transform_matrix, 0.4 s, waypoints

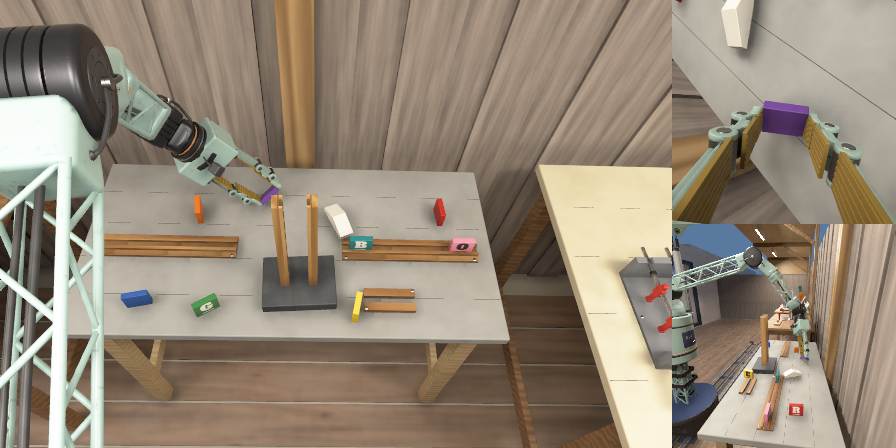R 1005 -63 55, 14 -56 -81, -38 73 -57, 55. Base. Camera 232 -202 1017, 57 -4 -82, -2 -100 4
matrix: -0.913 -0.382 0.141 1.005 -0.391 0.728 -0.564 -0.063 0.113 -0.570 -0.814 0.055; gripper: 0.055
base: 0.000 0.000 0.000

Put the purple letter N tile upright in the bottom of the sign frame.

matrix: -0.694 -0.719 0.026 1.008 -0.531 0.488 -0.693 -0.082 0.486 -0.495 -0.721 0.055; gripper: 0.043
base: 0.000 0.001 0.000
